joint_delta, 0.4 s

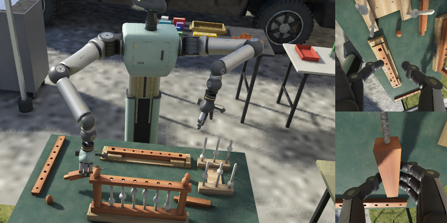R joints 83 46 -111 84 -64 -8 131, 555 -346 885, 5 -9 -99, 100 -4 6, 26, tips 0 -23 144, 23 20 146, 0 20 146, -23 20 147. L joints 119 62 -119 129 -67 5 -58, 449 248 1095, 14 -17 -97, 82 -53 21, 34, tips 0 30 145, 23 -102 130, 0 -22 147, -23 -102 130. Torso joints 851. Base. Camera 1878 -232 2199, -80 17 -57, 14 99 9

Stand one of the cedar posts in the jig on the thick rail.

R472691550686619581492485t500531485i500484494m500482494r500482494 L426453459433464467670489t500493499i500499499m500503499r500499499 B500500500
